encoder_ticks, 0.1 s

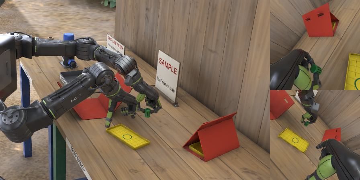R joints 80 26 -52 73 78 -82 -12, 600 -102 155, 0 0 -100, 61 79 0, 70, tips 15 -11 123, 15 104 124, 6 44 74, -10 40 66, -22 39 60. L joints 87 25 -83 72 55 -74 59, 661 143 71, 0 0 -100, -99 -17 0, 10, tips 18 -29 107, 18 -63 108, 6 -45 63, -10 -43 56, -22 -42 51. Torso joints 278. Base. Camera 842 -1347 823, -15 91 -40, 98 19 7
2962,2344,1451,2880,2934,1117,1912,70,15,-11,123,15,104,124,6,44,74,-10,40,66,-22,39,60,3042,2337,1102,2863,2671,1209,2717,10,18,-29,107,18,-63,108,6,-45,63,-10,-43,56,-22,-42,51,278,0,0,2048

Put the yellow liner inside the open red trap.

2950,2314,1435,2881,2911,1141,1937,69,15,-11,124,15,104,124,6,44,74,-10,40,66,-21,39,60,3072,2398,1114,2958,2700,1164,2715,0,17,-33,104,19,-55,104,6,-45,63,-11,-43,55,-22,-42,50,278,0,0,2048
